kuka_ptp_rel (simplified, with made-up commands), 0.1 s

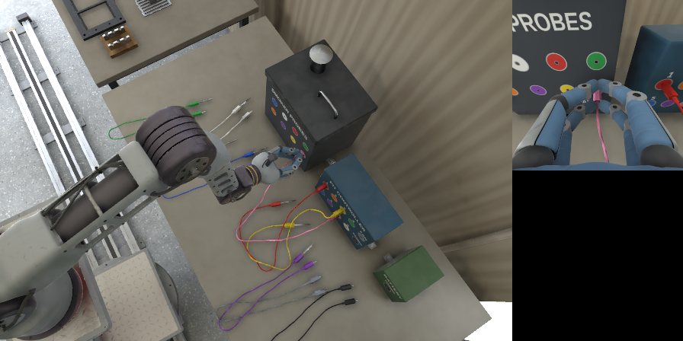R joints -8 72 104 5 -64 89, 832 75 125, 93 4 -37, 5 -100 0, 0, tips 18 -4 147, 18 6 147, -18 8 147, -18 -10 147. Torso joints 615. Base. Camera 538 -224 1175, 16 29 -95, 88 -47 0

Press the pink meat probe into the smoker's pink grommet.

PTP_REL {A1 -0.01, A2 -0.21, A3 1.19, A4 -0.03, A5 -1.01, A6 0.10}
SET_thumb({thumb_x 0.0, thumb_y -2.4, thumb_z 0.1})
SET_index({index_x 0.0, index_y 2.3, index_z 0.3})
SET_middle({middle_x 0.0, middle_y 2.1, middle_z 0.7})
SET_ring({ring_x 0.0, ring_y -2.5, ring_z 0.5})
